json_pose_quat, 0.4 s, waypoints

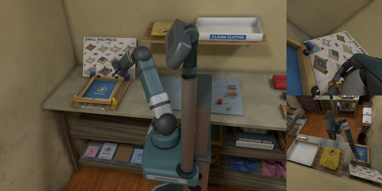R 486 -576 113, 15 -40 -90, 65 -65 40, 4, tips 18 33 106, 18 58 108, 7 45 63. Base. Camera -103 922 1004, 22 -79 -57, -97 -22 -7
{"arm": {"position": [0.486, -0.576, 0.113], "rotation": [0.220, 0.908, 0.356, -0.001], "gripper": 0.004, "thumb": [0.018, 0.033, 0.106], "index": [0.018, 0.058, 0.108], "middle": [0.007, 0.045, 0.063]}, "base": [0.000, 0.000, 0.000]}

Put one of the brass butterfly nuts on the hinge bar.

{"arm": {"position": [0.488, -0.579, 0.110], "rotation": [0.193, 0.913, 0.360, -0.010], "gripper": 0.000, "thumb": [0.018, 0.037, 0.104], "index": [0.019, 0.052, 0.105]}}
